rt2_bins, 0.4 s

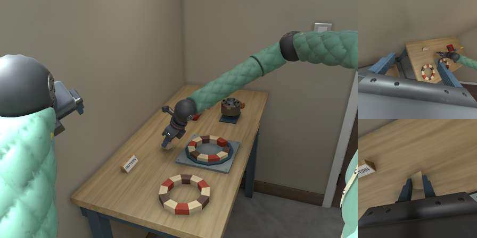R 842 -318 856, 50 0 -87, 0 -100 0, 27. L 711 256 1270, 57 -49 -66, -39 -87 31, 110. Base. Camera 227 547 1539, 47 -75 -47, -86 -51 -5

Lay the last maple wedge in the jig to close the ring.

0 82 108 162 128 127 85 254 128 128 128 128 128 128 0 128 128 128
